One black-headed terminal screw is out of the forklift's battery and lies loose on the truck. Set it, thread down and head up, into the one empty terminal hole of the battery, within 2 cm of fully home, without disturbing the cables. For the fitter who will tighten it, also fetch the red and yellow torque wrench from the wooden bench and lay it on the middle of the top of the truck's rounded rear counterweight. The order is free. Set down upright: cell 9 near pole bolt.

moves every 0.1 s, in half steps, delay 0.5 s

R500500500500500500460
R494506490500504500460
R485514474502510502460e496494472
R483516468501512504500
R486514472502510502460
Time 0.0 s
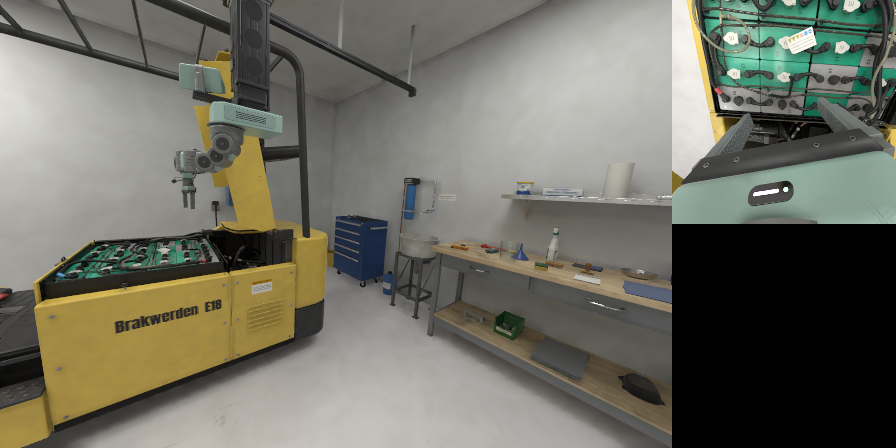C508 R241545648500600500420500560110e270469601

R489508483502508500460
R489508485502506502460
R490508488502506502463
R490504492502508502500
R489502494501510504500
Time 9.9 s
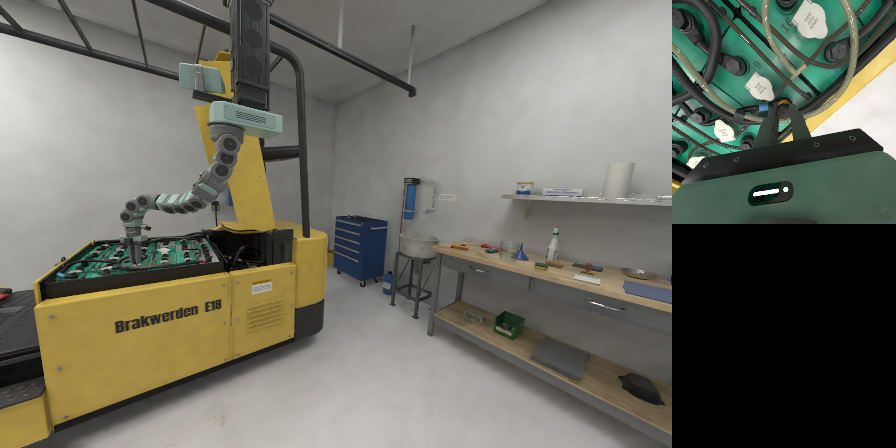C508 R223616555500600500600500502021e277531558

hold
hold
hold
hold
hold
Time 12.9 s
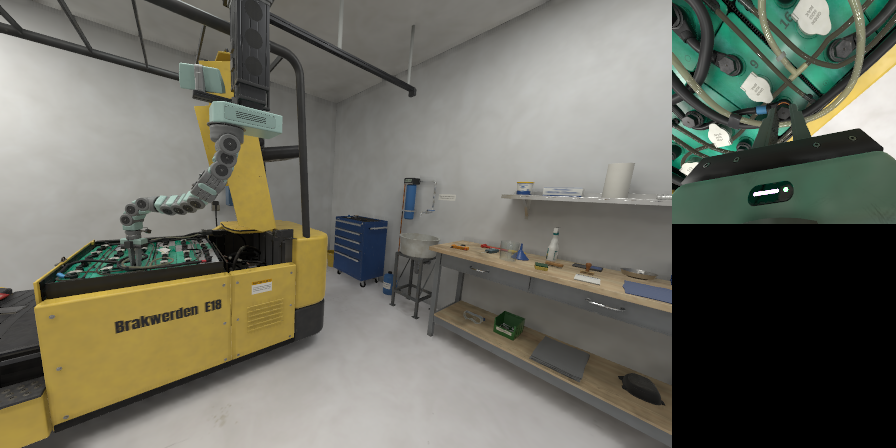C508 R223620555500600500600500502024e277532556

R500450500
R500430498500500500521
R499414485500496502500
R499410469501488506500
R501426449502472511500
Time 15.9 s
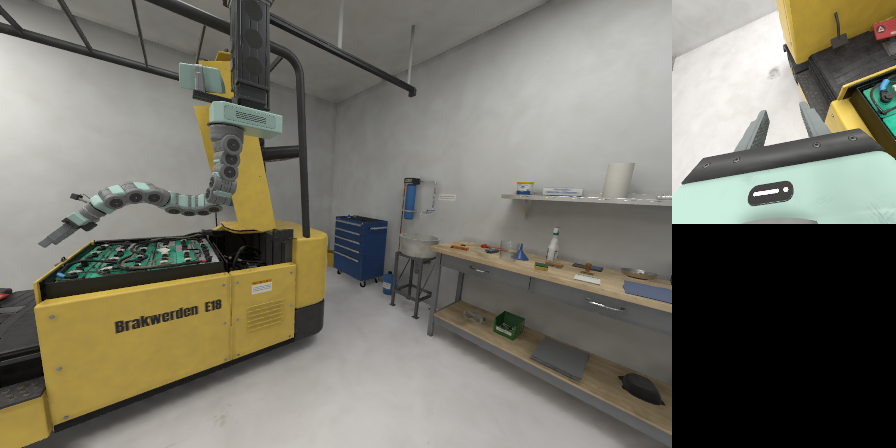C508 R227566458438568460450505586054e293528538

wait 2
B499500499
B496502496
B491504490
B485507484
B480510478
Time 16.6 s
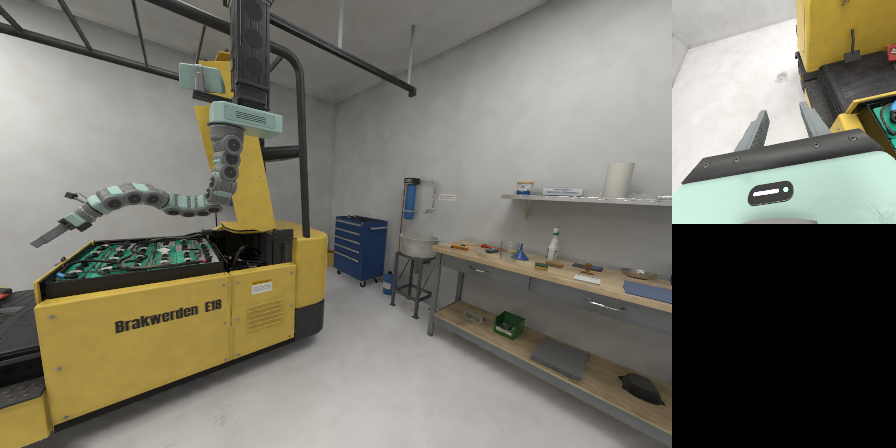C508 R228564453438564456442500582054e294530535

B475513472
B469515466
B465517461
B461519457
B457522453
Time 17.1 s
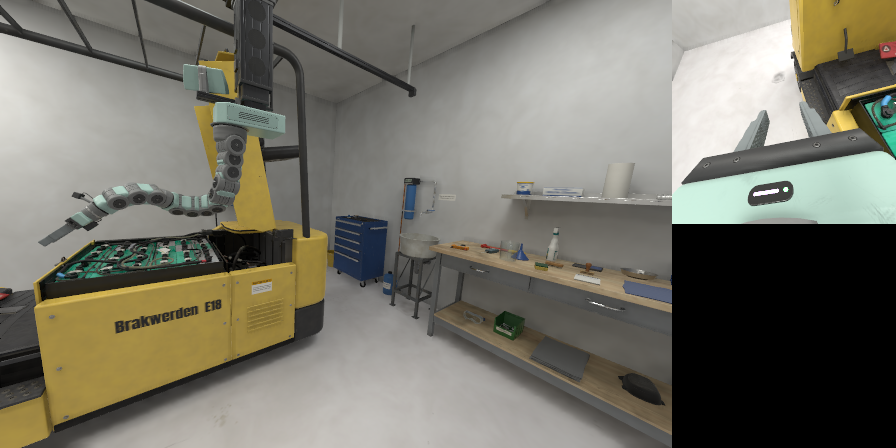C508 R229564459436564458445500584054e297530539

B453524448
B449526444
B446528440
B444530437
B442531435
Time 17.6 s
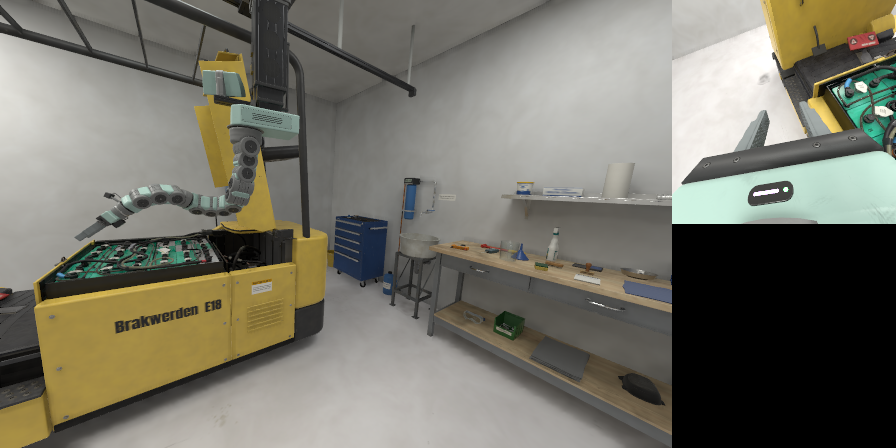C508 R238564489430564469460500591054e319530556

B440532433
B438533431
B437534429
B437534428
B437534428
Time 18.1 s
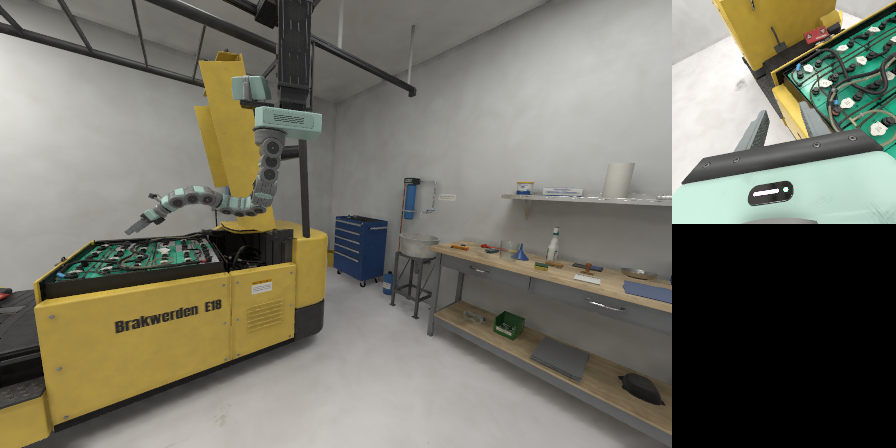C508 R256564522425564484479500598054e346530570

B437534429
B437534430
B438533431
B440532433
B442530435
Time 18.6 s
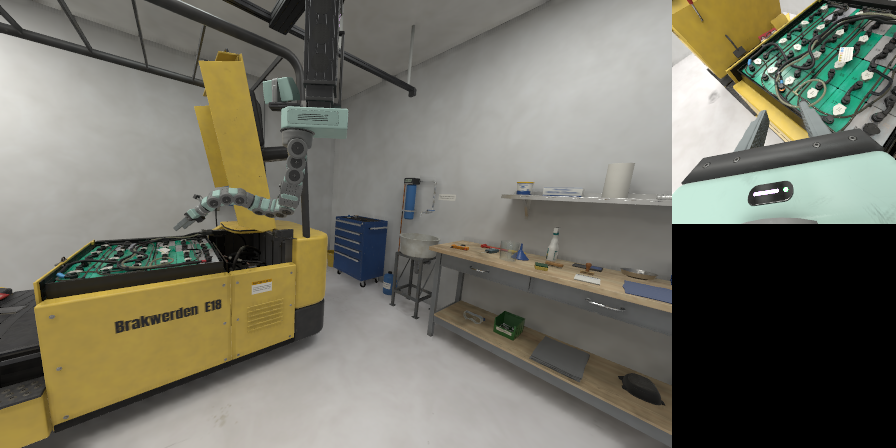C508 R289564560424564505506500600054e388530582

B445529438
B447528441
B450526445
B454523449
B458521453
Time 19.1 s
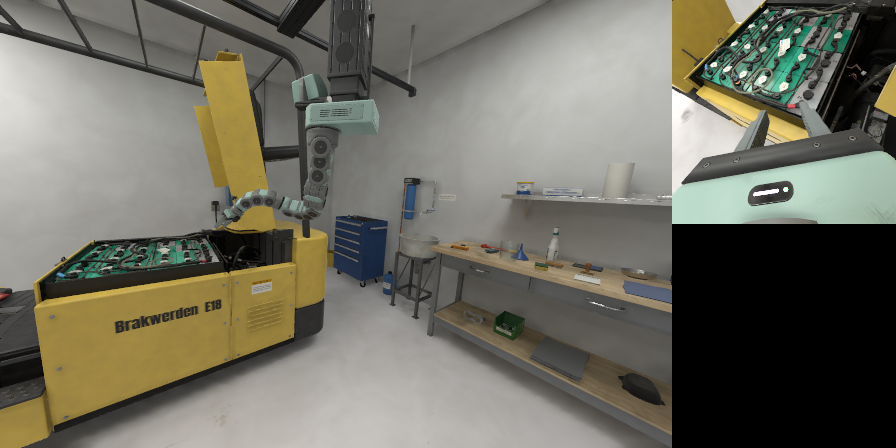C508 R330564586428564525533500595054e432530581

B462519457
B466517462
B470515468
B475512473
B481509479
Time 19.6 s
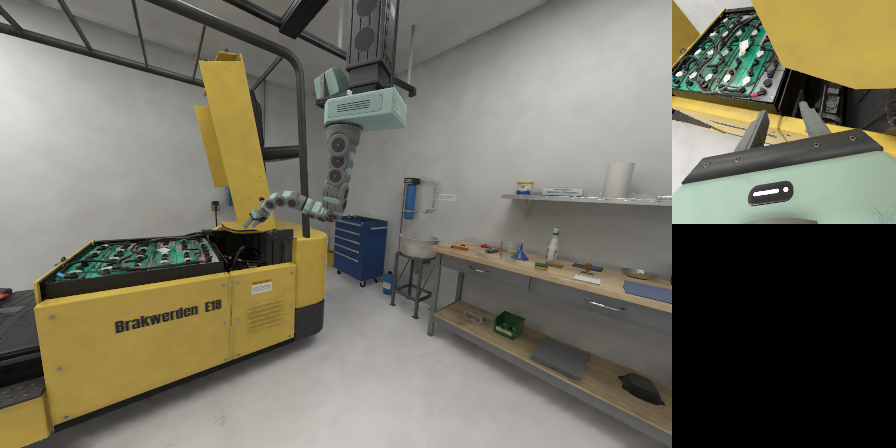C508 R371564600435564541554500584054e473530570

B487506485
B492504491
R499500502 B496502496
hold
hold
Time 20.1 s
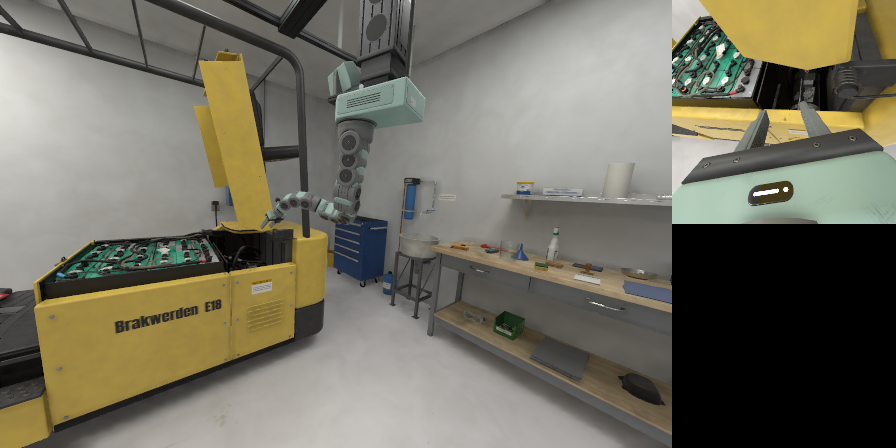C508 R391564603440564548563500578054e488530562

hold
hold
E506499
E522496
E548490
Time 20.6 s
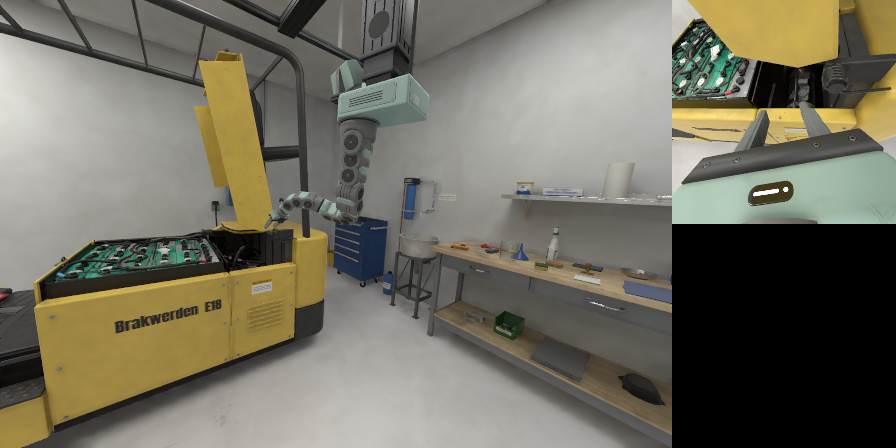C508 R395564604441564549565500576054e492530560

E577484
E606479
E630474
E648470
E660468
E665467
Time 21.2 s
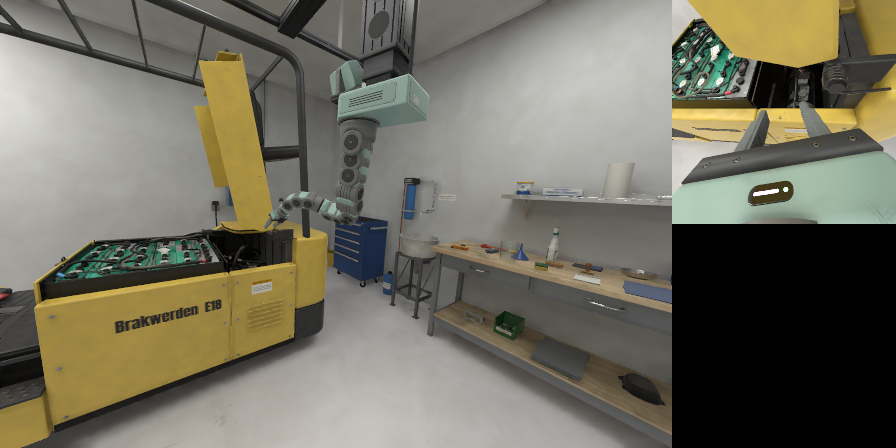C508 R395564604441564549565500576054e492530560

E664467
E654469
E638472
E616477
E590482
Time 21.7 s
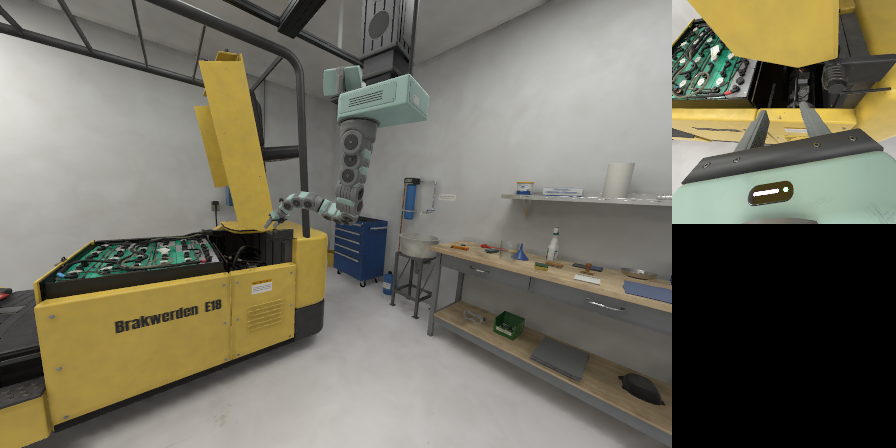C508 R395564604441564549565500576054e492530560

E559488
hold
hold
hold
hold
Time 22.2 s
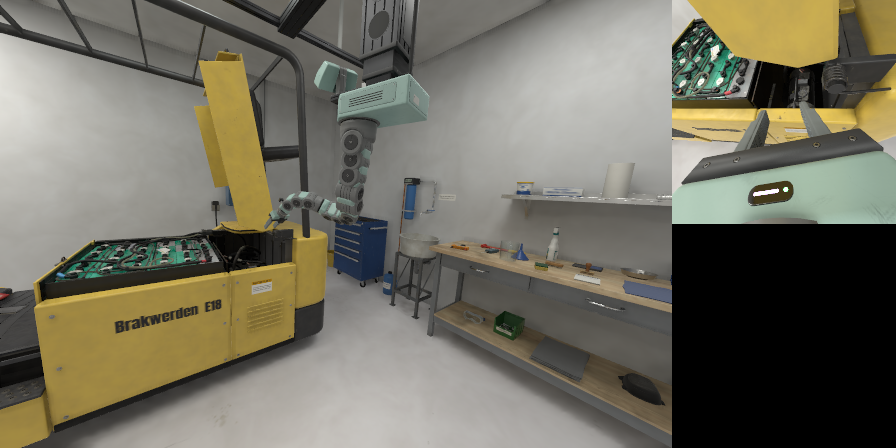C508 R395564604441564549565500576054e492530560

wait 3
B500498498
B501492491
B502484481
B503476471
B503468462
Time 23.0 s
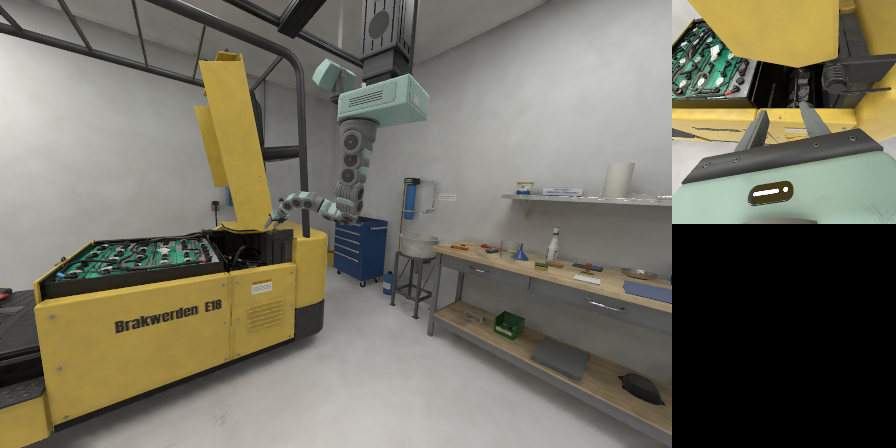C508 R395564604441564549565500576054e492530560

B503460453
B504453445
B504448438
B504443433
B504439428
